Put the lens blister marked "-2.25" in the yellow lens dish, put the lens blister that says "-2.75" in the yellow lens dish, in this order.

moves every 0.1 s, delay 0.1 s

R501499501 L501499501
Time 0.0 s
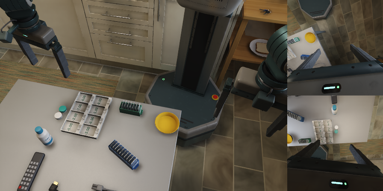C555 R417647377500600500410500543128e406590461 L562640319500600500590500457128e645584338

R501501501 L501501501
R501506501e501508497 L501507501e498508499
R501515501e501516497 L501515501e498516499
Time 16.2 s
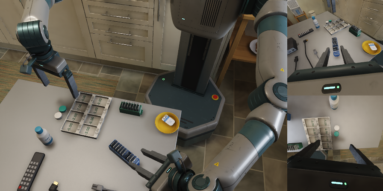C555 R417677377500600500410500543128e406620461 L490680310440560553566500575046e589638338

L472505527496499495500
L466508531495499494500
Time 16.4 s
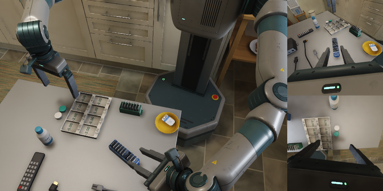C555 R417677377500600500410500543128e406620461 L488681312441562552566500575046e588637338

L464513534494499494500e480496504
L465517532494498494500
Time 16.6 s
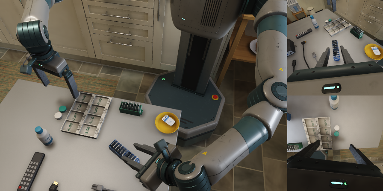C555 R417677377500600500410500543128e406620461 L481682318443566549565500576046e586637339

L472520526
L481520519498499498500
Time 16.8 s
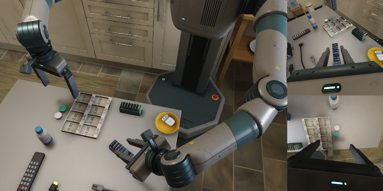C555 R416677377500600500410500543128e406620461 L475686323445570547565500576046e583636339

L490517510
L496512505
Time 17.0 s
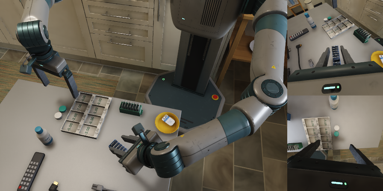C555 R416677377500600500410500543128e406620461 L472689326446571546564500577046e582638340

L500507502
hold
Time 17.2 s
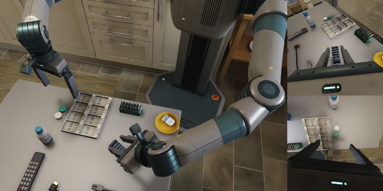C555 R417678377500600500410500543128e406620461 L471691327446571546564500576046e581639340

hold
hold
